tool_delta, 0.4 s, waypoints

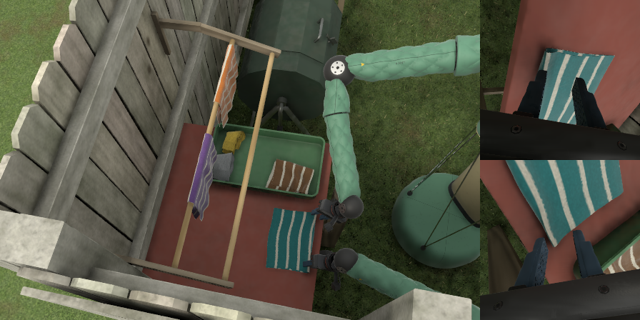R 173 1763 540, -49 86 13, -80 -51 32, 32. L 128 1763 340, -55 83 10, -83 -55 4, 33. Base. Camera 1820, -7 91 41, 100 8 0

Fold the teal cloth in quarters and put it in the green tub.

R521542505518492538507 L482508491507503471507
